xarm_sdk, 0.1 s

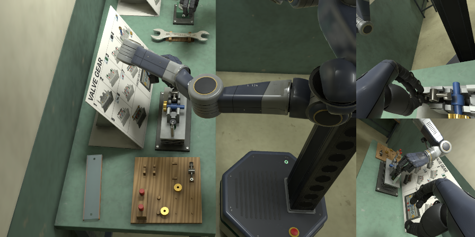R 431 -332 223, 12 27 -96, 37 88 29, 32, tips 15 24 124, 24 70 125, 6 70 125, -10 40 66, -21 39 59. L 478 -63 133, -11 0 -99, 87 48 -10, 0, tips 15 -37 124, 23 -54 126, 6 -52 125, -10 -43 56, -22 -42 51. Base. Camera 417 814 1217, 3 -56 -83, -100 -5 0
right.set_servo_cartesian([431.3, -331.7, 223.0, 162.9, 0.2, 157.3])
right.set_gripper_position(280)
right.move_thumb(15.0, 23.6, 124.5)
right.move_index(23.7, 70.3, 125.5)
right.move_middle(6.1, 70.3, 125.3)
right.move_ring(-9.7, 40.1, 66.5)
right.move_little(-21.3, 38.9, 59.1)
left.set_servo_cartesian([477.7, -62.6, 132.7, -174.2, -2.9, 118.6])
left.set_gripper_position(4)
left.move_thumb(14.9, -37.2, 124.0)
left.move_index(23.4, -53.5, 125.5)
left.move_middle(5.9, -51.7, 124.5)
left.move_ring(-9.8, -43.1, 56.2)
left.move_little(-22.3, -41.5, 51.4)
base.move(0.0, 0.0, 0.0)

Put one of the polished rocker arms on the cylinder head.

right.set_servo_cartesian([431.2, -331.5, 223.1, 162.9, 0.2, 157.3])
right.move_thumb(15.1, 23.4, 124.5)
right.move_index(23.8, 70.3, 125.1)
right.move_middle(6.1, 69.9, 125.4)
right.move_ring(-9.8, 40.4, 66.2)
right.move_little(-21.0, 38.9, 59.5)
left.set_servo_cartesian([478.2, -62.9, 123.9, -173.9, -3.2, 118.7])
left.set_gripper_position(0)
left.move_thumb(15.6, -44.9, 121.5)
left.move_index(22.1, -48.6, 123.7)
left.move_middle(6.1, -49.6, 123.6)
left.move_ring(-9.9, -43.2, 56.0)
left.move_little(-22.0, -41.5, 51.7)
base.move(0.1, 0.0, 0.0)
